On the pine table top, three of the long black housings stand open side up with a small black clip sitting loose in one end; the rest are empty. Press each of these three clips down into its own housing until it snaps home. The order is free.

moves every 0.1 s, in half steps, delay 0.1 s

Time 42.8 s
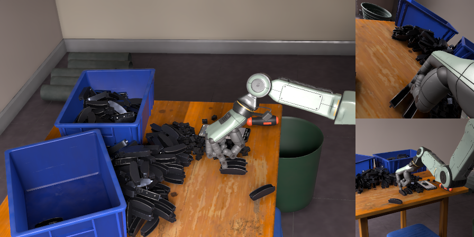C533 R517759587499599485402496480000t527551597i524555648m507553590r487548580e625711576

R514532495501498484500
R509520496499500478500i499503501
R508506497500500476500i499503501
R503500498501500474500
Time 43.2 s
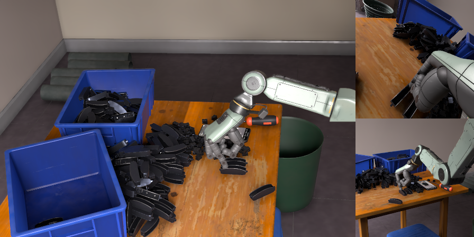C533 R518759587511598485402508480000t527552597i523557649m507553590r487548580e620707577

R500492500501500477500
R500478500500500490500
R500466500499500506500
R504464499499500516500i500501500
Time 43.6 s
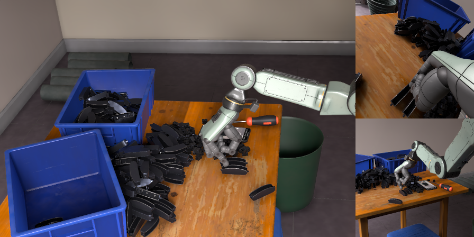C533 R518754586518597485403515480000t528552597i523557649m507553590r487548580e617704577

R507468500500500520500
R506484501499500513500
R503496500
hold
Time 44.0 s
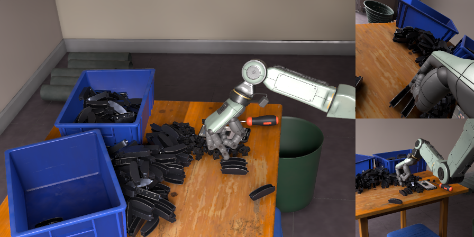C533 R519750587509598484402506480000t527552597i523556649m507553590r487548580e621708577

hold
R500500503501494504500
R501502509499490508500
R503504515497484512500
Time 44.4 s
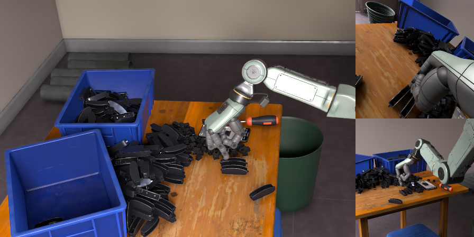C533 R518750587506599484403503476000t527552597i523556649m507553590r487548580e622708578

R503504520496478518500
R502506523495474521500
R504506522494474522500
R505506524494474522500
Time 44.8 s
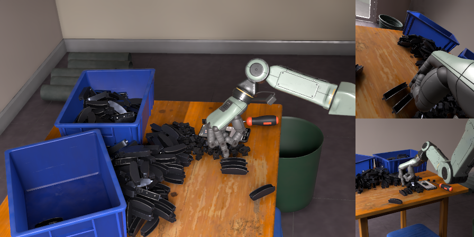C533 R519751592495598481410488459000t527552597i523556648m507553590r487548580e624708583

R503510525495474521500
R501510519496476518500
R502508513496482515500
R501506509497488510500
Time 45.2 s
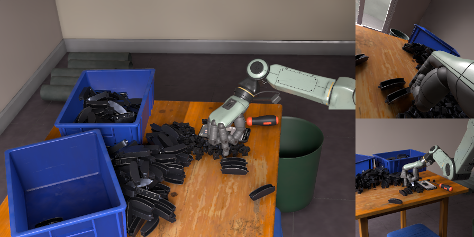C533 R519753596485596476421474445000t527552597i523556648m507553590r487548580e623705588

R502506503499492506500
R501502502
hold
R500500500
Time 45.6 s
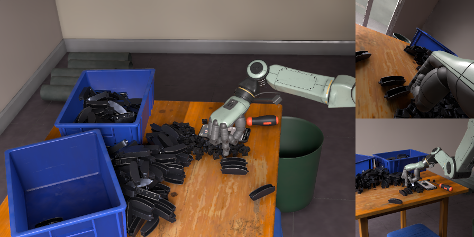C533 R519754596483595475424472442000t527552597i523556648m507553590r487548580e623704589

hold
R500502500
R500512500499500498500
R501522502
R501522502
R502516499500504500500
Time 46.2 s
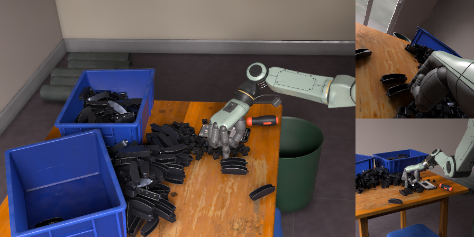C533 R519758597484595475424472442000t527552597i523556648m507553590r487548580e622703590

R500510497504514492500
R501512494505524484500i499503501
R501514494506530481500
R500516497507532480500
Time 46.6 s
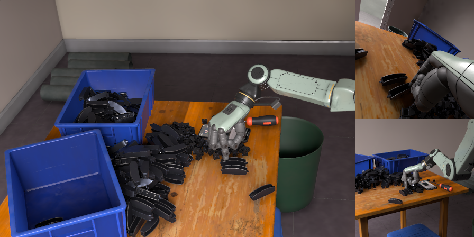C533 R519758596489597480413481454000t528552597i523558649m507553590r487548580e624707586

R500518497506532478500i500501500
R502522496505530479500
R503528498502520486500
R506534498i499502501
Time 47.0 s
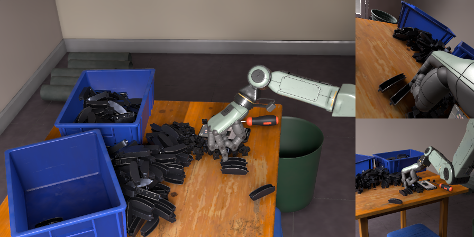C533 R518758596497599484404492472000t527552597i523557649m507553590r487548580e625709582

R506540498i499502501
R507546500i499504501
R509548499502500489500i499504501
R510546497501500484500i499503501
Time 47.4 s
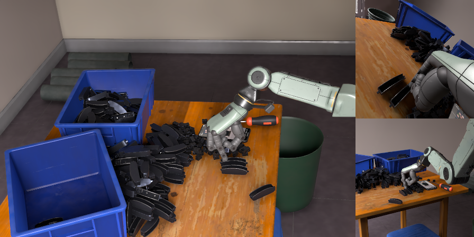C533 R518759596497599484404493473000t528553597i524555648m507553590r487548580e624708582

R510546497502500486500i499502501
R513546498
Ri499505502
Ri499507502
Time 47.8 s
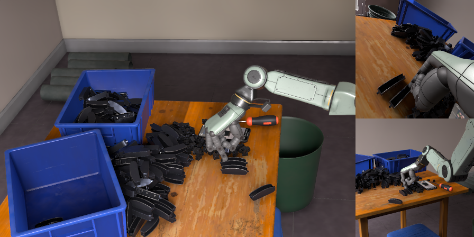C533 R517759596501599484404496473000t528552597i524555648m507553590r487548580e622707582

hold
R512540496500500490500
R512534496501500484500i499507502
R509520496502498479500i498507502
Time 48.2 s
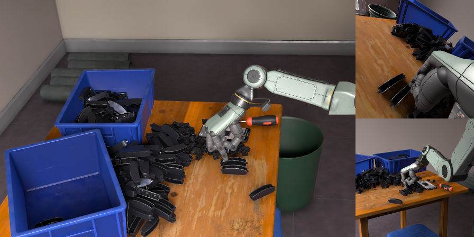C533 R518759596504599484404500473000t527552597i523556648m507553590r487548580e621706582

R505508496502498476500i498508502
R500502497502500476500
R500494500502500479500
R503480500500500490500
